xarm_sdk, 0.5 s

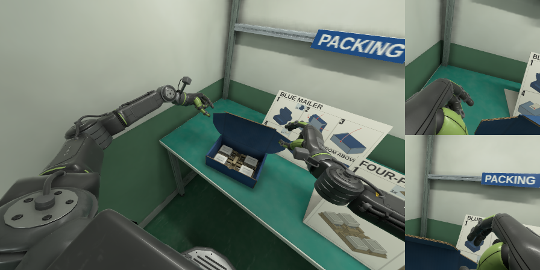R 553 -63 260, 55 54 -63, 81 -17 56, 42, tips 15 18 124, 23 76 125, 6 75 125, -9 40 66, -22 39 59. L 631 264 211, 12 -75 -65, -99 -17 1, 35, tips 15 -12 124, 15 -81 126, 6 -44 74, -10 -40 66, -22 -39 59. Base. Camera 97 37 627, 63 32 -71, 45 -89 0
right.set_servo_cartesian([552.9, -63.2, 259.9, 138.5, -32.2, 103.2])
right.set_gripper_position(371)
right.move_thumb(15.1, 18.5, 124.0)
right.move_index(23.3, 75.7, 125.2)
right.move_middle(6.3, 75.0, 124.9)
right.move_ring(-9.4, 39.9, 65.7)
right.move_little(-21.5, 39.5, 59.1)
left.set_servo_cartesian([631.4, 264.3, 210.9, 179.5, -49.3, -80.0])
left.set_gripper_position(311)
left.move_thumb(15.0, -12.3, 124.2)
left.move_index(14.7, -81.3, 125.5)
left.move_middle(6.4, -43.6, 74.0)
left.move_ring(-10.0, -39.7, 65.5)
left.move_little(-21.7, -39.2, 59.3)
base.move(0.0, 0.0, 0.0)

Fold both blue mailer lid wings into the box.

right.set_servo_cartesian([571.7, -100.0, 237.3, 158.6, -44.4, 88.9])
right.set_gripper_position(372)
right.move_thumb(15.3, 18.5, 124.0)
right.move_index(23.0, 75.9, 125.1)
right.move_middle(6.3, 74.9, 124.8)
right.move_ring(-9.6, 39.3, 65.7)
right.move_little(-21.5, 39.6, 59.0)
left.set_servo_cartesian([631.2, 263.9, 211.3, 179.5, -49.3, -80.0])
left.set_gripper_position(313)
left.move_thumb(15.1, -11.9, 124.2)
left.move_middle(6.4, -43.6, 74.1)
left.move_ring(-10.1, -39.8, 65.0)
left.move_little(-21.3, -38.5, 58.6)
